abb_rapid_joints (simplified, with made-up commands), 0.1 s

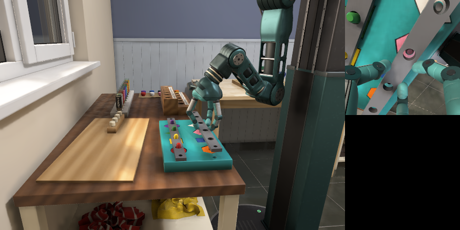R joints -28 -11 142 -18 -93 -159, 323 88 876, 2 0 -100, -100 1 -2, 37, tips 0 -29 152, 22 13 151, -22 13 151. Torso joints 668. Base. Camera 517 827 1154, -10 -95 -31, -99 11 1
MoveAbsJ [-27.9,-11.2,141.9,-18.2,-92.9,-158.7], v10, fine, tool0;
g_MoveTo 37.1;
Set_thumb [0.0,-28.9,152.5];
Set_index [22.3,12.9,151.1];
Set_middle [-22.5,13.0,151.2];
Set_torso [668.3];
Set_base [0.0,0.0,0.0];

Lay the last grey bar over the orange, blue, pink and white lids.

MoveAbsJ [-27.9,-12.7,140.6,-18.3,-89.9,-157.7], v60, fine, tool0;
g_MoveTo 22.0;
Set_thumb [0.0,-17.1,148.5];
Set_index [19.1,6.8,149.1];
Set_middle [-19.3,6.9,149.2];
Set_base [0.1,0.0,0.0];
